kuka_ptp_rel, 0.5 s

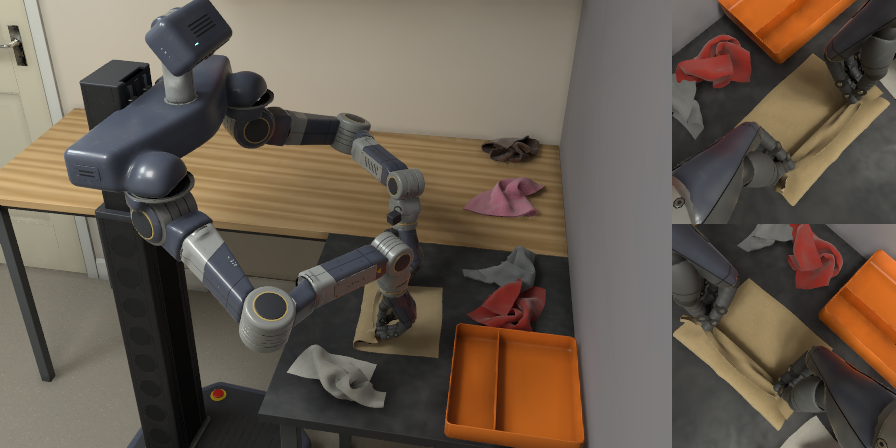R joints 23 70 -85 77 76 -79 39, 467 -31 46, -57 3 -82, 79 30 -54, 0, tips 13 49 122, 21 51 126, 3 51 125, -12 48 122, -27 49 110. L joints 44 70 -90 90 76 -79 43, 446 130 47, -56 -15 -82, -83 14 54, 0, tips 12 -51 122, 22 -47 124, 2 -51 125, -12 -47 122, -28 -49 109. Torso joints 535. Base. Camera 761 -1295 1129, -25 81 -54, 96 29 -1

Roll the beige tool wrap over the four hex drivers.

R: PTP_REL {A1 -2.06, A2 0.69, A3 -0.78, A4 -4.26, A5 1.01, A6 1.40, A7 -2.42}
L: PTP_REL {A1 -1.27, A2 0.07, A3 -0.46, A4 -3.32, A5 0.25, A6 1.53, A7 -1.20}
SET_torso({t1 0.9})
